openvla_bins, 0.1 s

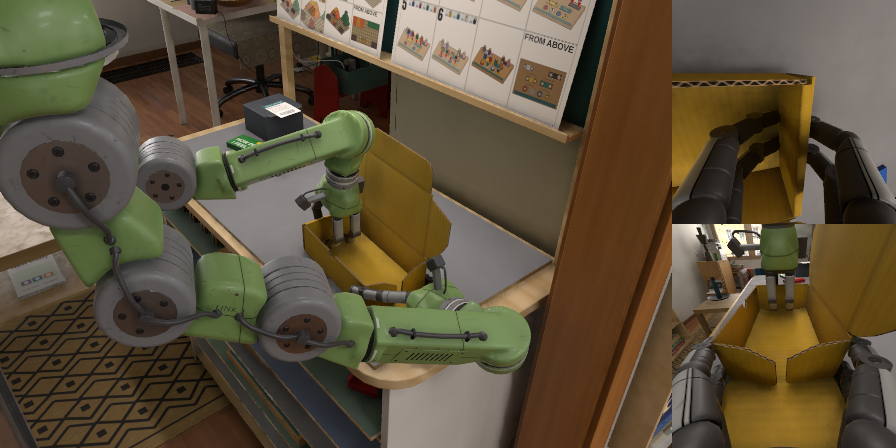R 103 104 1045, -49 -23 84, 86 -30 42, 126, tips 18 -77 145, 18 74 147, -18 71 148, -18 -77 145. L -5 21 1196, -10 69 72, -49 -66 57, 9, tips 18 13 146, 18 -12 145, -18 -12 145, -18 14 146. Base. Camera 718, -2 -83 -56

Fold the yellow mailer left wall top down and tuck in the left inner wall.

127 128 128 128 128 128 243 128 128 128 128 128 128 128 128 128 128 128 128 128 129 128 128 128 128 16 128 128 128 128 128 128 128 128 128 128 128 129 128 128 128
